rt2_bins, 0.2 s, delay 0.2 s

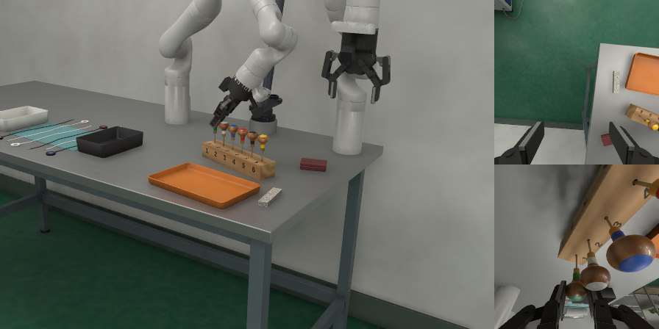R 347 7 121, 6 -57 -82, 99 10 0, 30. L 543 457 283, 0 0 -100, 0 -100 0, 85. Camera 1684 749 512, -85 -41 -33, -44 90 4

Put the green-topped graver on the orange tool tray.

0 128 128 133 128 128 128 255 128 128 128 128 128 128 0
